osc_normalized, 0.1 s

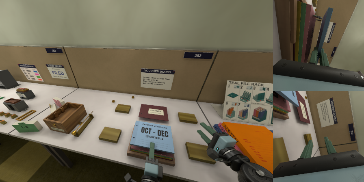R 565 -246 929, 93 33 -15, 16 -1 99, 40. L 452 -5 877, 100 0 -1, 1 0 100, 9. Base. Head 12 31. Camera 202 19 1335, 84 18 -52, 21 -98 0

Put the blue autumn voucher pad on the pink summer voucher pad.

[0.000, 0.000, 0.000, 0.000, 0.000, 0.000, 0.28, 0.007, -0.006, -0.008, 0.002, -0.010, 0.000, 1.00, 0.000, 0.000, 0.000, 0.000, 0.000]
